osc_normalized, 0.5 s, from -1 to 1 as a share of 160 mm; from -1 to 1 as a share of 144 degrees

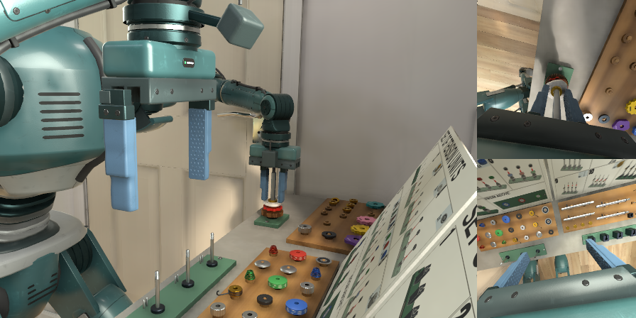R 379 -174 235, 0 0 -100, 0 -100 0, 110. L 292 394 63, -1 0 -100, 100 0 -1, 30. Base. Camera 589 -485 326, -40 90 -19, 91 41 2

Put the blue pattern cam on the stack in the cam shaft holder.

[0.000, 0.000, 0.000, 0.000, 0.000, 0.000, -1.00, 0.006, -0.002, 0.430, 0.000, 0.000, 0.000, 0.46, 0.000, 0.000, 0.000]
